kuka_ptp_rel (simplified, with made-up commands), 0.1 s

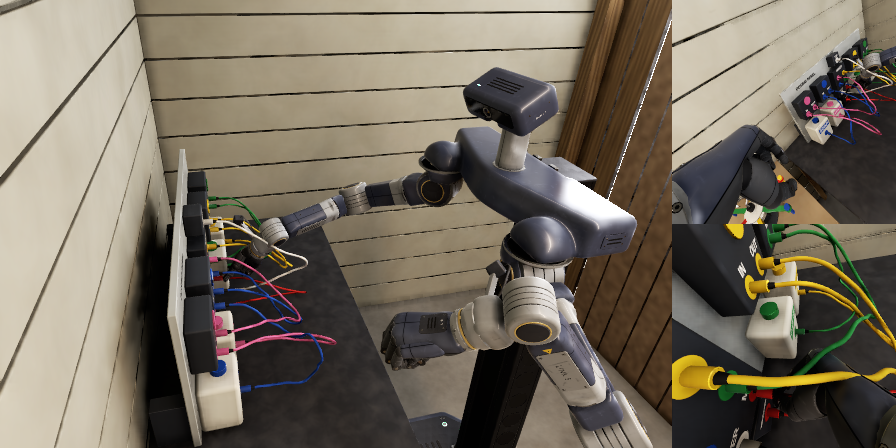R joints 46 64 -84 66 30 -66 148, 673 -365 130, 70 22 -68, -12 -91 -41, 0, tips 15 38 125, 16 56 127, 6 43 66, -9 40 59, -21 40 54. L joints 82 76 -38 100 103 -95 -5, 406 343 441, 12 -25 -96, -88 43 -22, 12, tips 15 -28 124, 16 -66 125, 6 -44 75, -10 -40 66, -21 -39 59. Torso joints 661. Base. Camera 659 848 1014, -23 -83 -51, -97 25 2

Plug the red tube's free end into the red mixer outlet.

R: PTP_REL {A1 0.03, A2 0.06, A3 0.05, A4 0.06, A5 0.05, A6 -0.07, A7 -0.05}
R: SET_thumb({thumb_x 0.7, thumb_y 2.3, thumb_z -1.0})
R: SET_index({index_x 0.9, index_y -1.8, index_z -1.0})
R: SET_little({little_x -0.3, little_y 1.3, little_z -1.0})
L: GRIP(12.3)
